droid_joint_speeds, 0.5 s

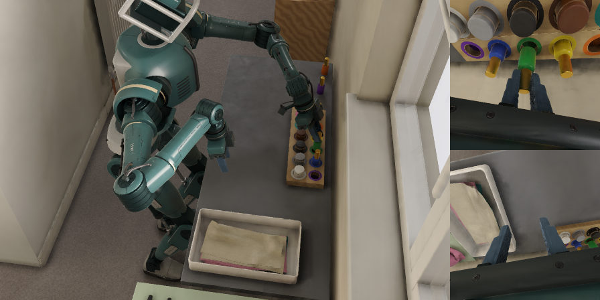R joints 112 79 -91 144 -82 92 -120, 303 -263 202, 21 2 -98, -9 100 0, 46. L joints 80 15 -84 83 58 -75 52, 578 -4 97, 44 -13 -89, 29 96 1, 16. Torso joints 373. Base. Camera 491 -1268 1399, -12 65 -75, 98 19 0

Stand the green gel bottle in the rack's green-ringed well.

[0.00, 0.00, 0.00, 0.00, 0.00, 0.00, 0.00, 0.58, -0.02, 0.01, -0.01, 0.01, -0.02, 0.01, 0.01, 1.00, 0.000, 0.000, 0.000, 0.000]
